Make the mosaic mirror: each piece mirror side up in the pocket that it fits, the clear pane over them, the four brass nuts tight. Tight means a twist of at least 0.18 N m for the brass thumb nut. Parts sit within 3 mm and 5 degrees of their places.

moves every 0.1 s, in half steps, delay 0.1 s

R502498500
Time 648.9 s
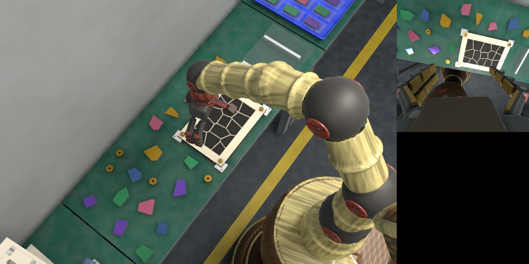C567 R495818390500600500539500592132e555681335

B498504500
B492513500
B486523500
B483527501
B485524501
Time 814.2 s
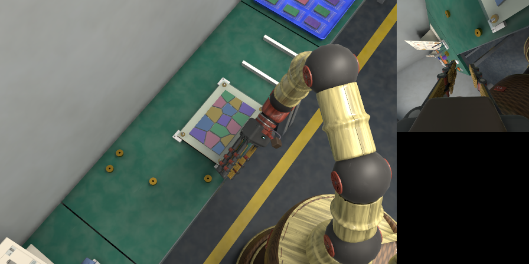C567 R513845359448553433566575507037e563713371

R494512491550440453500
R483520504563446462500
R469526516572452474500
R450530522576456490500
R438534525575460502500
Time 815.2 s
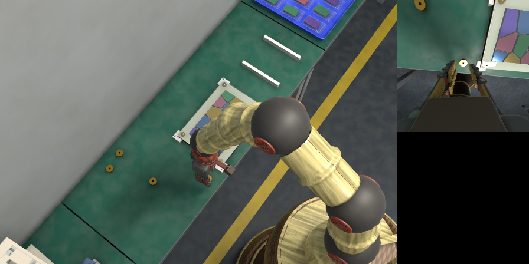C567 R496862363501600499549500587037e534699335

hold
R502498500
hold
hold
hold
R502498501
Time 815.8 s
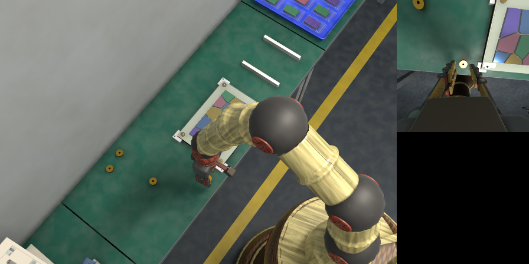C567 R496864363500600500549500587037e533700335

hold
hold
R500496500
hold
hold
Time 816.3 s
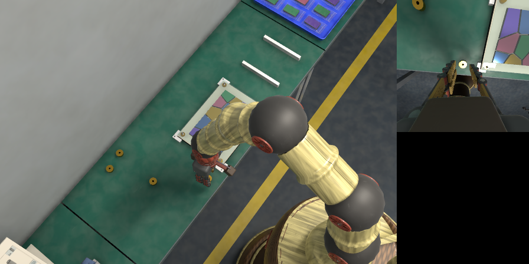C567 R496864364500600500549500587037e533700336

R502498500
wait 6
R501508498
R503518497
R504528499
R502532500
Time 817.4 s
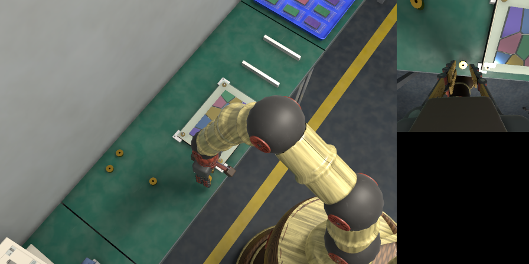C567 R496866363500600500549500587037e531702336

R502526500
R500512500
R502504500
hold
hold
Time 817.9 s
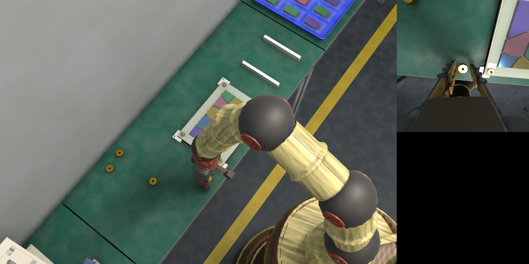C567 R496872364500600500549500587037e528706339

hold
R501496498500500500484
hold
hold
hold
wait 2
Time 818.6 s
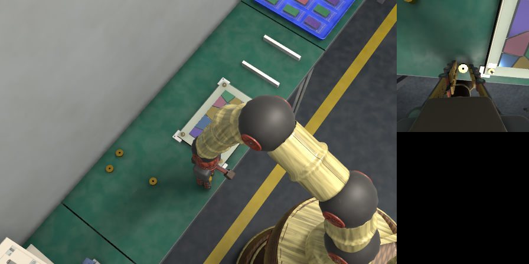C567 R496872363500600500549500587028e528706339

hold
hold
R502488500500500502496
R502470500
R511452512500486500500
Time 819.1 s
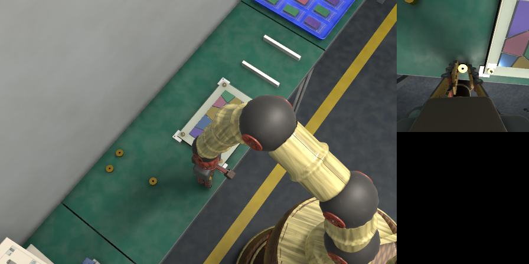C567 R496871364500600500549500587024e529706339

R529438536500462500500
R552448560500440500500
R566472577500422498500
R570492586500412498500
R571500590502408500500
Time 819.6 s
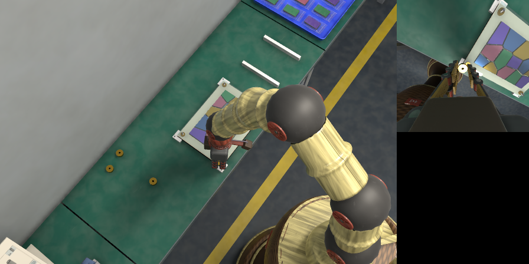C567 R508860377499600499501501600024e540698340

R573500587502408500500
R575498587502406500500
R577498588502404500500
R578498590504402499500
R578498590504402499500
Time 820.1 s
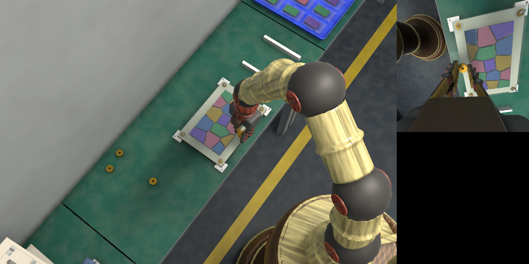C567 R527860402499600499424500565024e552701353

R572502585502410500500
R564506575502422500500
R546508555501440498500
R529506534501460498500
R516502515502478500500
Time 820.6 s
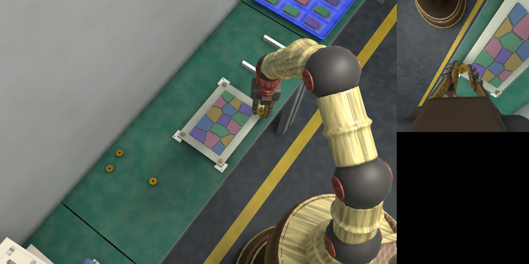C567 R543862421500600499400500500024e561705365

hold
hold
hold
R502498500
hold
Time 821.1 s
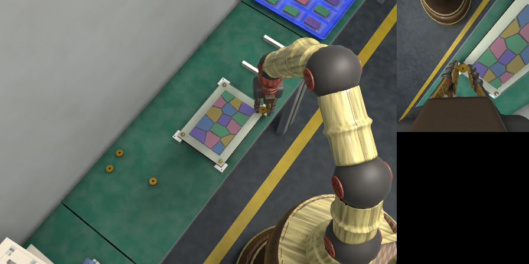C567 R544862423500600500400500494024e562706366

hold
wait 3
R501496496
hold
R499494496
hold
